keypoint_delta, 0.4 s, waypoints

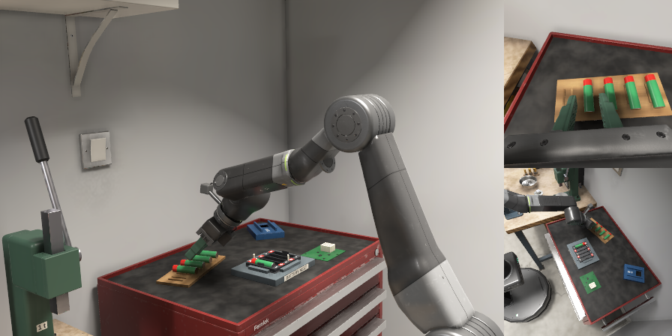R -157 425 1279, -65 72 24, 35 0 94, 33. Base. Camera 492, 0 17 99, 100 3 0

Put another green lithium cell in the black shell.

R484536504500499502501499501 B500500500
